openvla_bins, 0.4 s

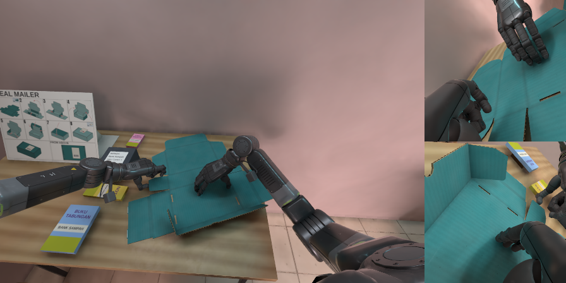R 6 181 684, -4 73 68, -97 14 -21, 96, tips 17 -10 123, 21 106 124, 4 107 125, -13 107 122, -28 104 102. L -217 152 692, 26 57 77, -80 58 -16, 34, tips 15 -12 109, 16 -78 107, 6 -44 75, -10 -40 66, -21 -39 60. Base. Camera 612, 1 -74 -68

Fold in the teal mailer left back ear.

129 128 129 128 128 128 255 127 128 128 128 128 128 128 128 128 128 128 128 128 128 128 158 104 125 115 91 118 72 129 128 128 128 128 128 128 128 128 128 128 128 128 128 128 128 128 127
